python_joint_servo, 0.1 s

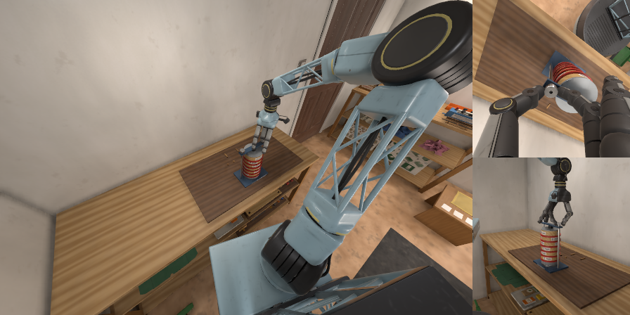R joints 63 30 58 111 -30 57 -128, 618 -174 296, 0 1 -100, -73 68 0, 21, tips 0 -24 176, 30 105 172, 0 21 178, -30 94 177. Torso joints 514. Head -17 48. Camera 16 180 884, 64 -20 -74, -29 -96 0
arm.servo_j([1.100, 0.521, 1.020, 1.931, -0.526, 0.987, -2.231])
arm.gripper.move(0.021)
arm.move_thumb(0.000, -0.024, 0.176)
arm.move_index(0.030, 0.105, 0.172)
arm.move_middle(0.000, 0.021, 0.178)
arm.move_ring(-0.030, 0.094, 0.177)
torso.move(0.514)
head.move(-0.297, 0.838)

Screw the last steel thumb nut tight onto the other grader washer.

arm.servo_j([1.154, 0.567, 1.107, 1.930, -0.591, 1.023, -2.543])
arm.move_thumb(0.000, -0.024, 0.175)
arm.move_index(0.030, 0.106, 0.171)
